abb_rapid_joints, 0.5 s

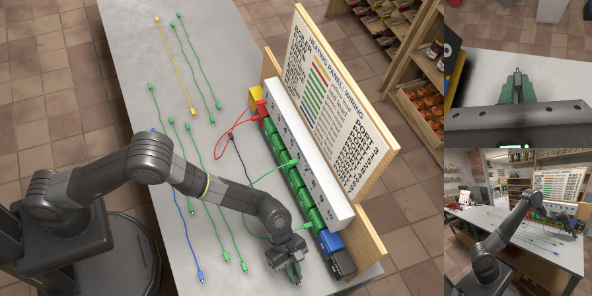R joints 25 59 61 -44 44 81, 663 -450 39, 13 -60 -79, -98 -21 0, 13. Torso joints 409. Base. Camera 377 -622 1178, 18 49 -85, 94 -35 0
MoveAbsJ [24.8,59.0,61.2,-44.4,44.2,81.4], vmax, fine, tool0;
g_MoveTo 12.9;
Set_torso [408.6];
Set_base [0.0,0.0,0.0];

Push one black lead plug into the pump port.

MoveAbsJ [29.2,44.5,69.4,-31.1,42.3,57.4], vmax, fine, tool0;
g_MoveTo 0.0;
